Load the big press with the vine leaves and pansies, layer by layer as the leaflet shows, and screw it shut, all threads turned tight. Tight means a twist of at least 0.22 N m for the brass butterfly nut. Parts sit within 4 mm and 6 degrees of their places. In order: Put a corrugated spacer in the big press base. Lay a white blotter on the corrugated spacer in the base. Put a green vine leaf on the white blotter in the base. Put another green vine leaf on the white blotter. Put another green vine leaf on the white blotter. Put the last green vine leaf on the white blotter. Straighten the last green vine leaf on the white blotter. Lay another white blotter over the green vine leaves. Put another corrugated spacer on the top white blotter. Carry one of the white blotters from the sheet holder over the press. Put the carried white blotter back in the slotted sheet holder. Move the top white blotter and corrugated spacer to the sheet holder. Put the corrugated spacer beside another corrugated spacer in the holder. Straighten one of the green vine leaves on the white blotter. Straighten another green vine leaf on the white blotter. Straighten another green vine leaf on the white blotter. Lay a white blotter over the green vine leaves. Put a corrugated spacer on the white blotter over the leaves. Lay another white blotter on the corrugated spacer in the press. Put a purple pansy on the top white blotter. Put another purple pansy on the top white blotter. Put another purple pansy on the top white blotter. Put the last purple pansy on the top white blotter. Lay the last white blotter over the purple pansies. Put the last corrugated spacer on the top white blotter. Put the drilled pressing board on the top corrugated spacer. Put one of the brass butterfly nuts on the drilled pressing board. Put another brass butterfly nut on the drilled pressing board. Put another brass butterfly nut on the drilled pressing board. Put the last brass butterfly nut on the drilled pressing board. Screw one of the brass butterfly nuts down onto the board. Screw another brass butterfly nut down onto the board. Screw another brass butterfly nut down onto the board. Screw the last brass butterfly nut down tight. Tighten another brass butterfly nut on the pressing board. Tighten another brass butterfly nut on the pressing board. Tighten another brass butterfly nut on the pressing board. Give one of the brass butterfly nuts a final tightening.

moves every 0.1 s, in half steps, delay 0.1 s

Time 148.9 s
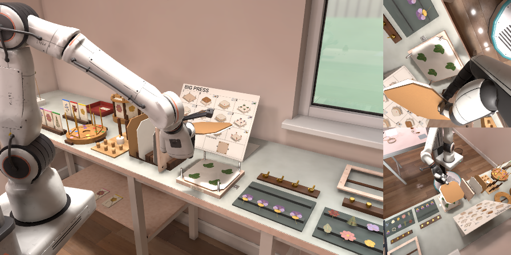C523 R497606493517520597500598480000t522554676i524575678m509563589r486560580l469559572e393511437

R518388510457474480500
R514392515458474482500
R503396524458472482500
R492400532457472480500
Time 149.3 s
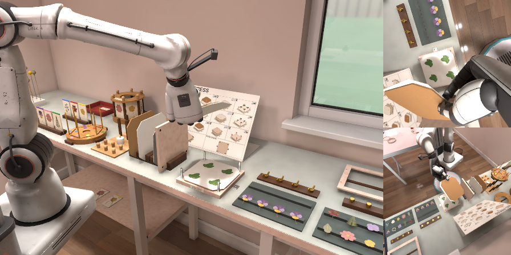C523 R500584495504549587520585452000t522554676i523575678m509563589r486560580l469559572e385510438

R473414550457472480500
R456432564460474480500
R444448575462476480500t503518494m500501500r499501499
R435462577465478483500
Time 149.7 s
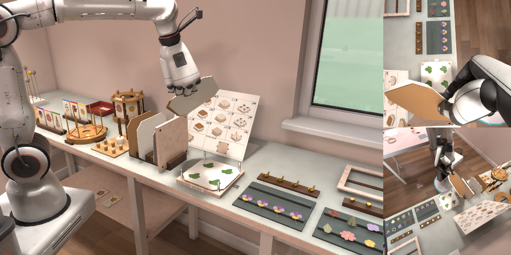C523 R493569505498574567542562433000t522554676i523575678m509563589r486560580l469559572e382510438

R431468578468478486500
R431470578469478488500
R432472577469480488500
R431474581468480486500
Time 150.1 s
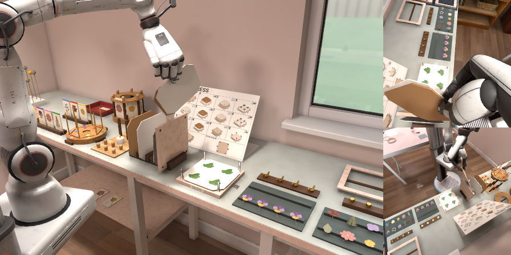C523 R480563518498587549556541428000t522554676i523575678m509564589r485561579l469559572e382510439

R431476581469478488500
R432478580468478489500
R438492577466480493500
R450514569466482499500
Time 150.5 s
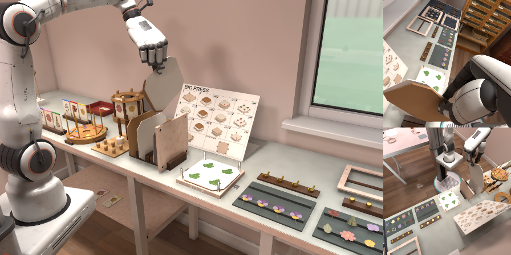C523 R464557536504597523571513431000t522554676i524575678m509564589r485561579l469559572e386511448

R476546550470488509500
R500570530474496516500
R512582519477498519500
R514584515477500519500
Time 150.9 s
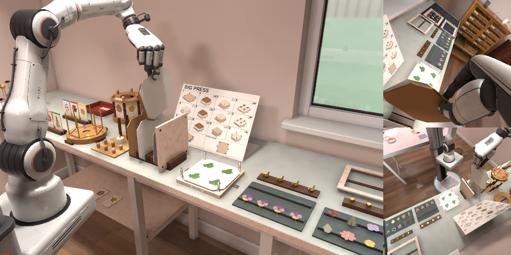C523 R459569544497600500575502434000t522554676i523575678m509564589r485561579l469559572e392515465

R512582510480500516500
R512580510482500516500
R511578509481500515500
R511578509483498514500
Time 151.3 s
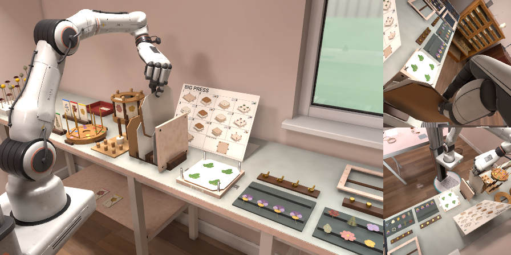C523 R462587546484597484575501434000t522554676i524575678m509564589r485561579l469559572e399522479

R510570507486498511500
R507550504488500508500
R504526502
R501508499499500501500
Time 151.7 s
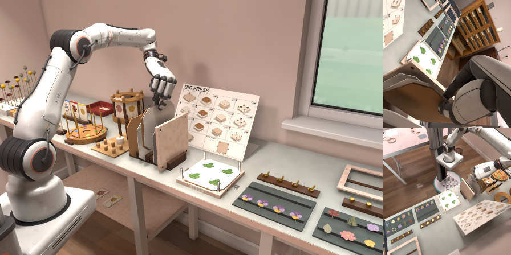C523 R463601548477593473575499434000t522554676i524575678m509564589r485561579l469559572e405530489

hold
hold
hold
hold
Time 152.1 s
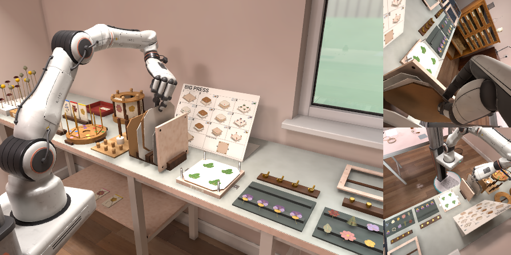C523 R463601547477593473575499434000t522554676i524575678m509564589r485561579l469559572e405531490

hold
hold
hold
R505504506494498500500
R511510514490494498500
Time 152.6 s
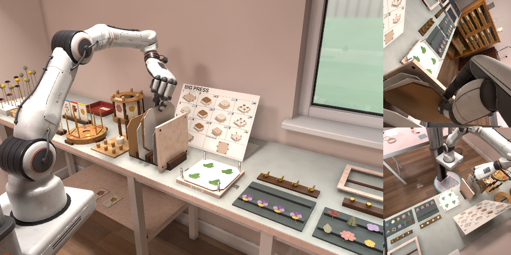C523 R463601548477593472575499434000t522554676i524575678m509564589r485561579l469559572e405531489

R511518514490494498500
R507514507493496498500
R503506503
R500502500
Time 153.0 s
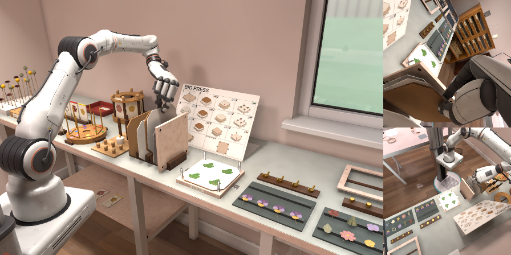C523 R465604550479591465577494437000t522554676i524575678m509564589r485561579l469559572e407536495

hold
hold
hold
hold
hold
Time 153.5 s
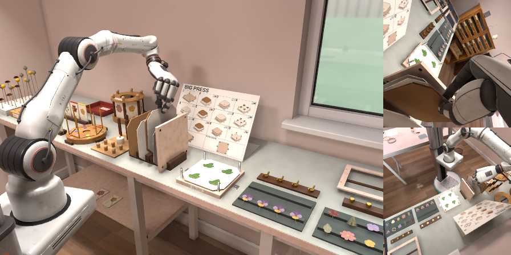C523 R466604550479591465578494437000t522554676i524575678m509564589r485561579l469559572e407537495

hold
R500504497
R500512497
R499516499
R499514499
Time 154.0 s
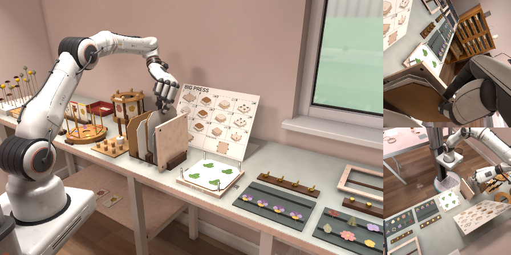C523 R466606550479591465578494437000t522554676i524575678m509564589r485561579l469559572e407537495

R499510499
R499506499
R499504499
R500504497
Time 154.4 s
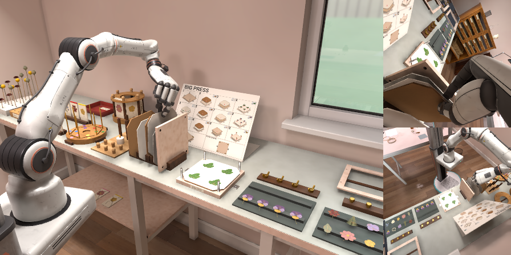C523 R465609550479591465577494437000t522554676i524575678m509564589r485561579l469559572e407537496

R500502497
hold
hold
R500494497
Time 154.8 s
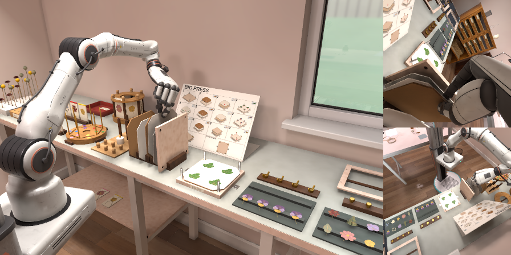C523 R466609550479591465578494437000t522554676i524575678m509564589r485561579l469559572e407537496

R500492497
R500494497
R500500497
R500504497
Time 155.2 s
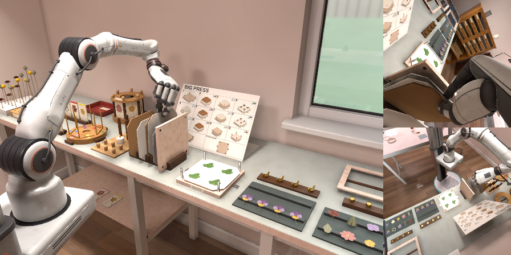C523 R466609550479592466578494437000t522554676i524575678m509564589r485561579l469559572e407537495

R500504497
R500500497499500499500
hold
hold
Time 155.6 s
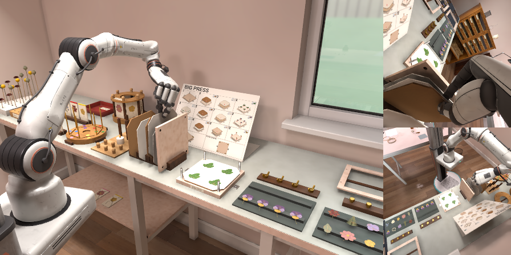C523 R466609550480591465578493437000t522554676i524575678m509564589r485561579l469559572e407537496

Rt503516495i503485495
R499500499t503512496i502488496
R499502499t502510497i501490497
R499504499t501508498i500492497
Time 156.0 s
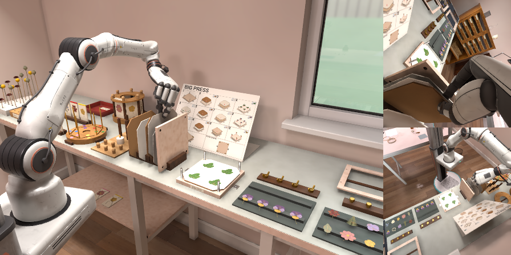C523 R466609550480591465578493437000t522554676i524576679m509564589r485561579l469559572e407537496

R499508499t502507498i501493498
R499508499t502506498i501493498
R500510497t502505498i501494498m500500501r500500501l501500501
R500506497t501504499m500499502r500500502l501499502
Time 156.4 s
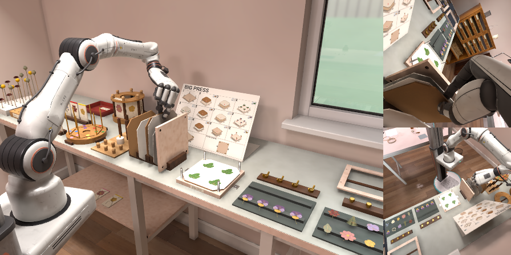C523 R466611550480591465577493437000t522554676i523577679m509564589r485561579l469559572e407537496

Ri501494498m500499503r500499502
Ri501495498m500499503r500499502l501499502
hold
Rt501504499m500500502r500500502l501499502
R499502499
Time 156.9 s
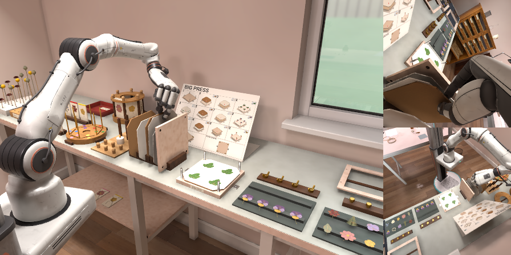C523 R466611550480591465578493437000t522554676i523577678m509563593r486560582l469558575e407538496

R499508499r500500501
R500514497m500499501
R500516497r500500501
R500514497
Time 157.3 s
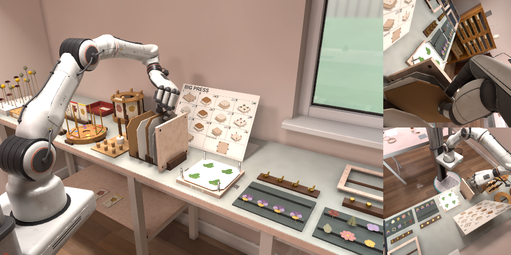C523 R466613550480591465578493437000t522553676i523577678m509563594r486559584l469557576e408538496

R499514499
R499514499
R499510499
hold
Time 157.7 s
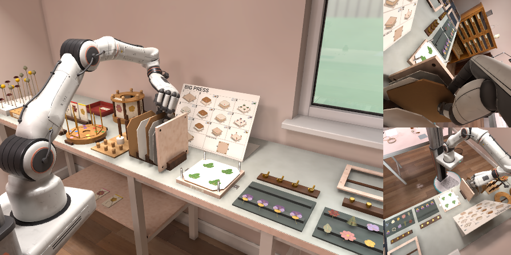C523 R466617550479591465578493437000t522553676i523577678m509562594r486559584l469557576e408538497

hold
Rt500503499i500497499
Rt500501500i500499500
Rt500499500i500501500
Rt500499500i500501500
Rt500498500i500502500
Rt501497500i500503500
Rt501496500i500504500
